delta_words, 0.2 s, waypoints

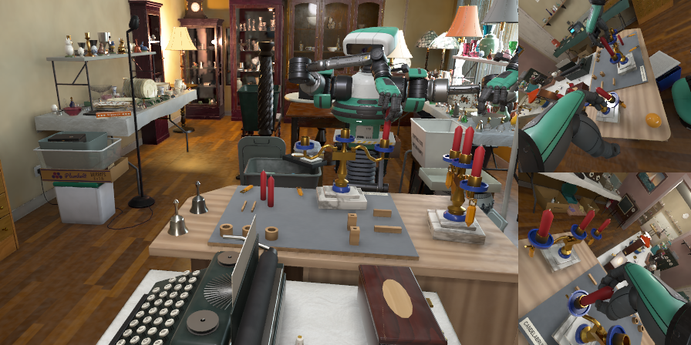R 452 265 1398, -9 100 -4, 21 -2 -98, 14, tips 16 31 124, 23 62 125, 6 58 125, -10 43 56, -22 42 50. L 814 237 1399, 4 100 1, 95 -4 32, 76, tips 15 -1 124, 24 -92 125, 6 -93 125, -10 -40 66, -21 -39 59. Base. Camera 609, 0 32 95, 100 0 0

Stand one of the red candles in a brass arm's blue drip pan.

R right 4 down 5 tipleft 1 close 14t501520493i498490497m500491495r500499500l500500500 L right 0 tipaway 0 close 1t500500500i500500500m500499500r500500499l500500500 B500500500
